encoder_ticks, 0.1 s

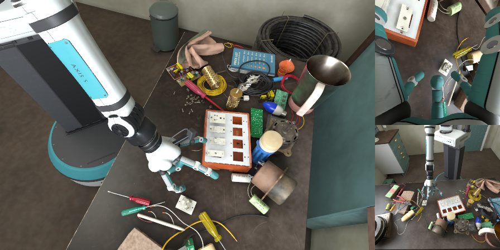R joints -26 57 98 -28 -13 120, 656 323 90, 49 36 -80, 46 -88 -12, 104, tips 0 -118 127, 111 -37 129, 24 33 147, 12 -17 93, -39 -12 147. Torso joints 774. Camera 821 240 723, -43 23 -87, 43 90 2
1751,2696,3160,1731,1897,3416,104,0,-118,127,111,-37,129,24,33,147,12,-17,93,-39,-12,147,774

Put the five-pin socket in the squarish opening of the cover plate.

1806,2714,3184,1714,1774,3541,105,0,-118,127,112,-37,129,24,33,147,12,-17,93,-39,-12,147,774
